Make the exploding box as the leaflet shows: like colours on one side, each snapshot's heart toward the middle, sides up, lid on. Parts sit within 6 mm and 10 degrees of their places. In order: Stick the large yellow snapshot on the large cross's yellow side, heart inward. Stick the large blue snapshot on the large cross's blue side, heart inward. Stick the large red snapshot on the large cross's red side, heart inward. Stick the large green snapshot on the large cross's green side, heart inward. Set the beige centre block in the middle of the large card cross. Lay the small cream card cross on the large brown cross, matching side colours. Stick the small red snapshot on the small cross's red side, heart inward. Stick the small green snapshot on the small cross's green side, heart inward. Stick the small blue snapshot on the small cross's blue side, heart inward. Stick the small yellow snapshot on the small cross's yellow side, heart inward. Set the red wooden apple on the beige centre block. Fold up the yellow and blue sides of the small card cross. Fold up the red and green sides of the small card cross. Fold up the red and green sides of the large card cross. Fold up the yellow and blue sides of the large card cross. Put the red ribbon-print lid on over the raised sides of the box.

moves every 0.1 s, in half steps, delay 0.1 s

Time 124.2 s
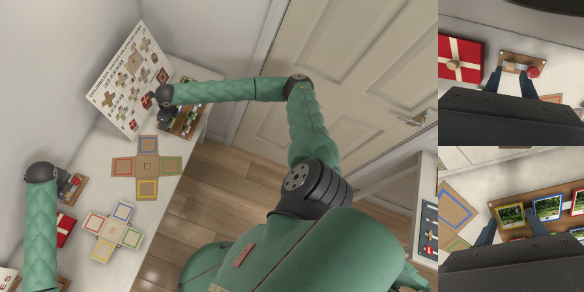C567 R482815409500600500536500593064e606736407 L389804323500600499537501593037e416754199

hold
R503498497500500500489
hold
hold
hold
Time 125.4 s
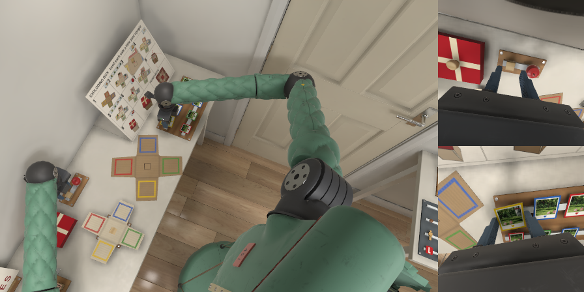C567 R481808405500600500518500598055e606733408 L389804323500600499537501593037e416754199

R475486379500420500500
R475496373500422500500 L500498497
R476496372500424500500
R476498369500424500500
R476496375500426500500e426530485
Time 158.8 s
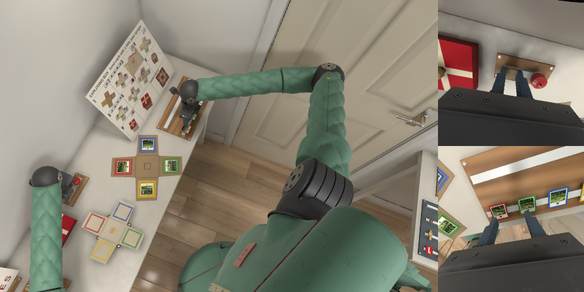C567 R505805409501600500538500592056e628719408 L390815323500600500536500593021e419758199

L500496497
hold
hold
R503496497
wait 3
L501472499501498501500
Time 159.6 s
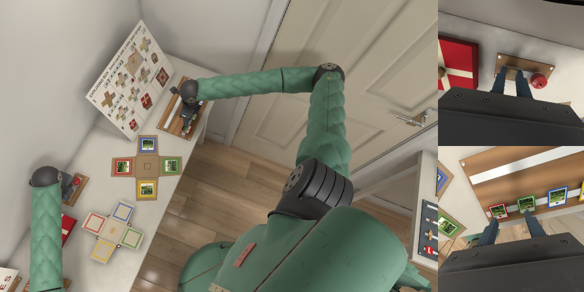C567 R505805409501600500538500592056e628719408 L389815323500600500536500593021e419758199

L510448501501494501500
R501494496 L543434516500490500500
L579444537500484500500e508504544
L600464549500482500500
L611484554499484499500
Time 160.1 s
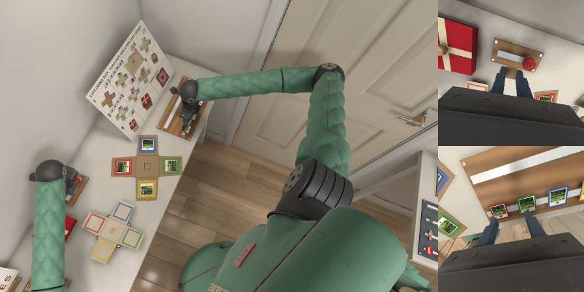C567 R505804409501600500538500592056e628718408 L398804327500600501529500596021e419757202

L616496553499486499500
L614498554500484500500
L617496554500484500500e545526568
L614498551500486500500e545522568
L614498554501484499500e552524570
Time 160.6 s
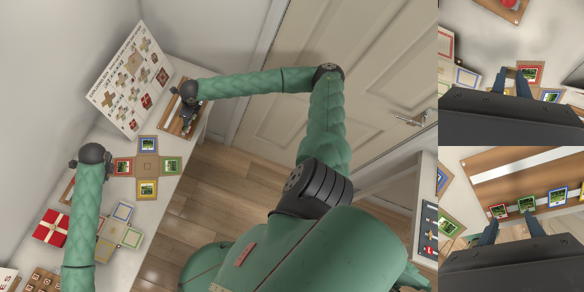C567 R505804409501600500538500592056e628719408 L429802341500600499514501599021e430765216

L613502553501484499500
L607516550500484500500
L591532543501484501500
L561544526501486501500
L524540509500490500500
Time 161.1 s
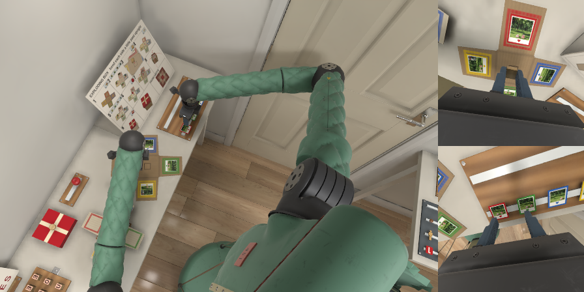C567 R505804409501600500538500592056e628719408 L459806355500600500499500600021e446773231

L506524500
hold
hold
hold
L501506499501502501500e496494510
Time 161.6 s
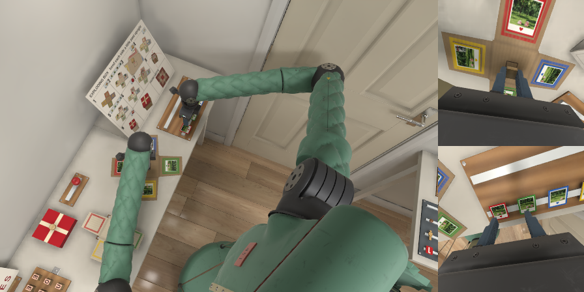C567 R505804409501600500538500592056e627719408 L462812357500600500494500600021e450775232

L501518499
L500520497500502500500
L501516499
L501512499
L501510499
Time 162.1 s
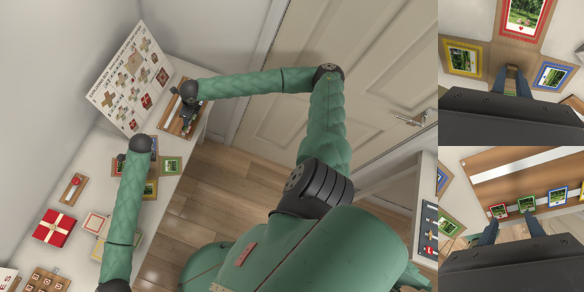C567 R505804409501600500538500592056e628719408 L462817357500600500496500600021e450776231

L500508497
L501506496
L501506496
hold
L501502496
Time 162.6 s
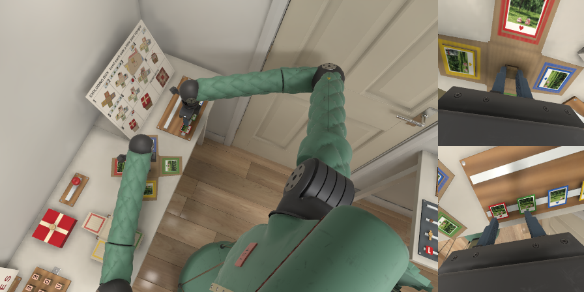C567 R505804409501600500538500592056e627719408 L462818357500600500496500600021e451776231

L501498496
hold
L501498496500500500513
hold
hold
L501496499
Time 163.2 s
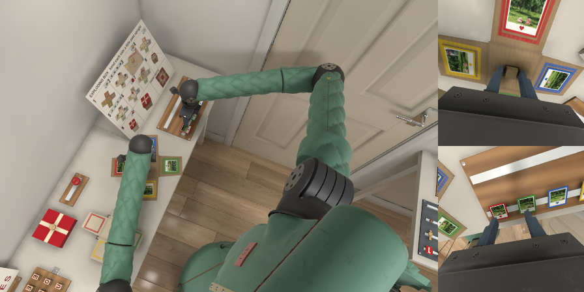C567 R505804409501600500538500592056e628719408 L462818357500600500496500600034e451776231

hold
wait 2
L500472494500502500500
L494446486500506500500
L475442454501512501500e460482473
L454450417501518501500e445482436
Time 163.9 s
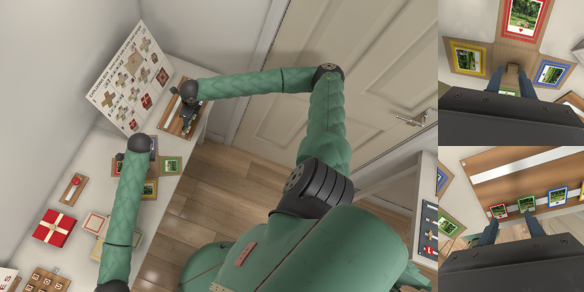C567 R505804409501600500538500592056e627719408 L461811355500600500499500600034e449775231

L440466395500520500500e443486412
L436484388499520499540e450488405
L437492387499520499540e454486401
L437492387500520500540e458480396
R503498500 L435492385500518500540e461476393
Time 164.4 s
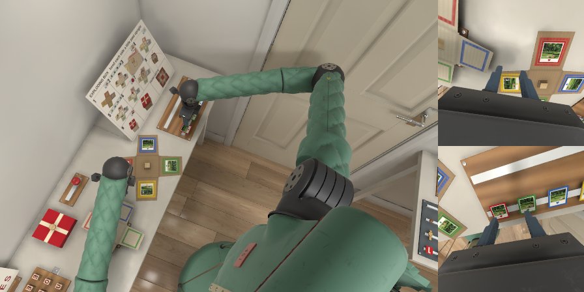C567 R505804408501600500538500592056e628719408 L444805327500600501517500598048e434772206

L435492385499518499525e465472395
L437494387499518499500e468470397
L440492395500518500500
L456494422500514500500
L471494444499508501500
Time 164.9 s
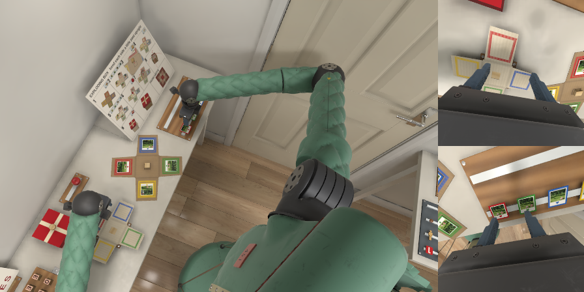C567 R505804409501600500538500592056e628719408 L426804299500600501534499594084e425764175

L488496472
L496498490500502500500
hold
hold
L501520499500498500500
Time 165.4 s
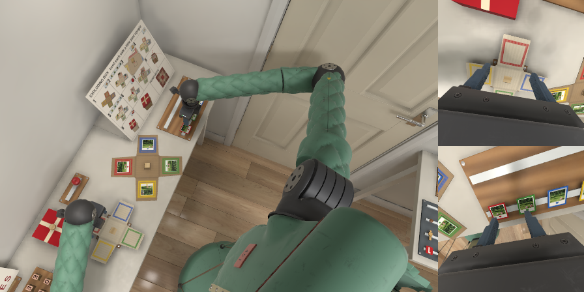C567 R505804409501600500538500592056e628719408 L423804294500600500537500593084e423762168

L501544499
L503550497
L501544499
L501530499
L501514499
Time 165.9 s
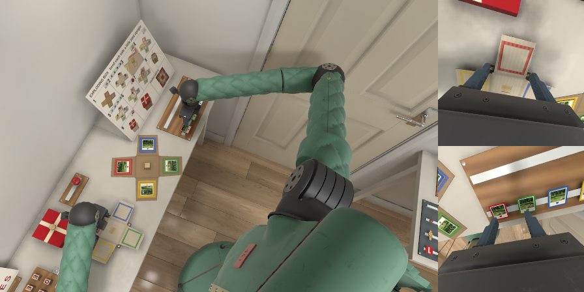C567 R505804409501600500538500592056e628719408 L423815294500600500536500593084e426765167

hold
hold
L500498497500500500481
L500498497
hold
hold
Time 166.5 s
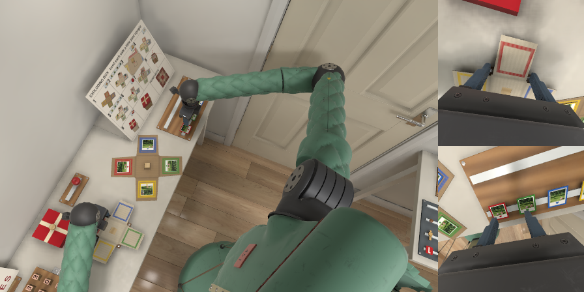C567 R505804409501600500538500592056e628719408 L423816294500600500536500593074e427765167

hold
hold
L501476499500498500500
L504452504500496500500e485488516
L512438528500490500500
L524436556500484500500
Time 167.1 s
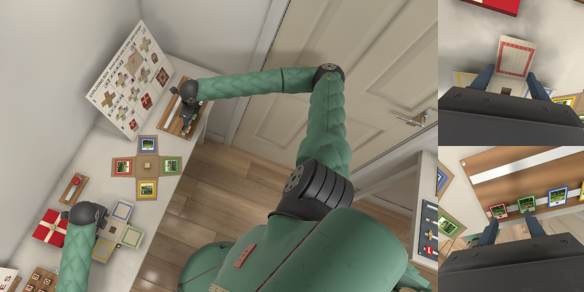C567 R505804409501600500538500592056e628719408 L424811294500600500534500594071e425764168

L536454584500482500500
L540476600500484500500
L542492607500484500500e517516618
L542496604501484501500e521510617
L542496604501484501500e526508617
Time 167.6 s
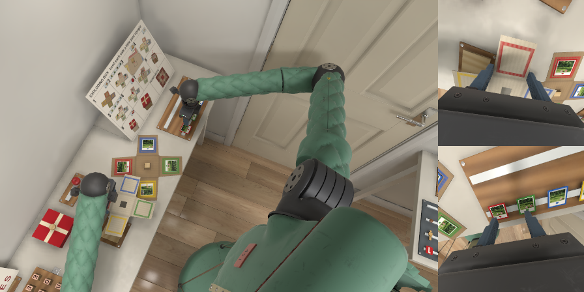C567 R505805409501600500538500592056e628719408 L434802321500600499518500598071e429768199

L542498604501484501500e531506615
L542502604501484501500e535504614
L542510601501484499500e539502610
L536532587501482499500
L528552566501482501500
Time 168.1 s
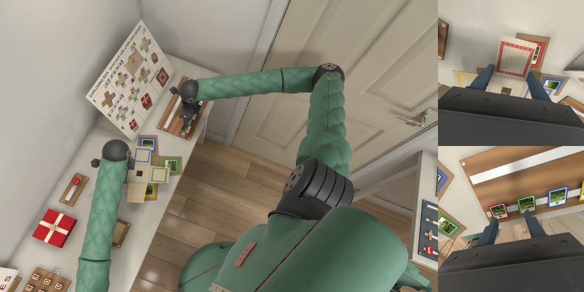C567 R505804409501600500538500592056e628719408 L445803347500600499504501600071e437770222

L516556535501488501500
L504544510501494501500
L500524497503496500500
hold
hold
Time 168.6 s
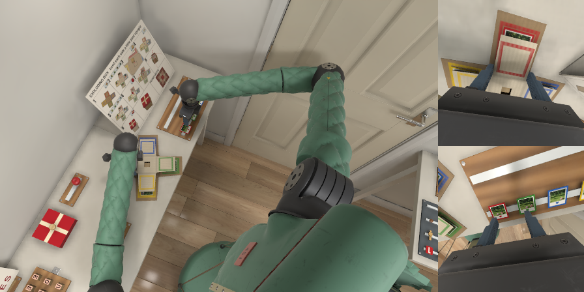C567 R505804409501600500538500592056e628719408 L449816356500600500494500600071e445773230

hold
hold
L500498497499502501500
L500500494
L501502496500500500500
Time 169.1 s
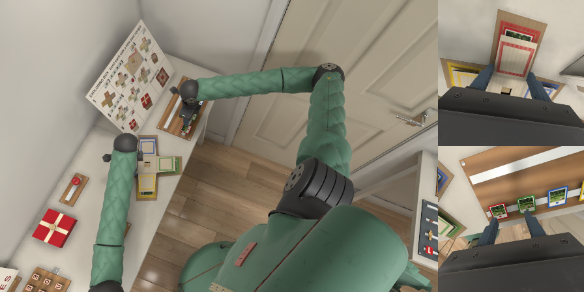C567 R505804409501600500538500592056e628719408 L449816356500600500494500600071e445773230

L500504497
L501504499
L501506499
L501506499
L500504497
